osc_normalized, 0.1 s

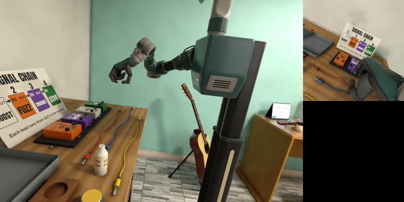R 441 -52 258, 1 25 -97, 100 -4 0, 8, tips 18 29 106, 18 62 108, 6 43 74, -10 40 66, -21 39 59. Base. Camera 290 716 399, -1 -97 -26, -99 -2 12

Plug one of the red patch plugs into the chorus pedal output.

[0.034, 0.139, -0.092, 0.030, -0.002, -0.005, 0.81, 0.004, 0.030, 0.000, 0.008, 0.001, -0.003, 0.000, 0.000, 0.011, 0.000, 0.000, 0.000, -0.001, -0.004, 0.011, 0.000, 0.000, 0.000]
